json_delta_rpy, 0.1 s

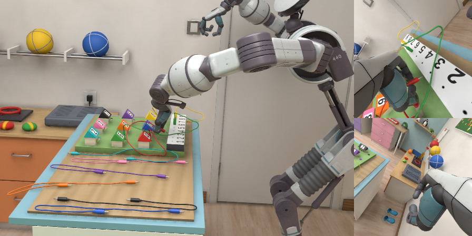R 523 -457 401, -1 1 -100, 100 0 -1, 8, tips 24 38 133, 27 78 136, 8 54 93. L 702 265 66, 26 -3 -97, 9 100 -1, 0, tips 24 -43 132, 28 -71 135, 9 -56 79. Base. Camera 457 2134 688, 8 -96 -28, -99 -10 5

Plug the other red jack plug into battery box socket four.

{"left": {"position": {"x": 0.0, "y": 0.0, "z": 3.4}}}
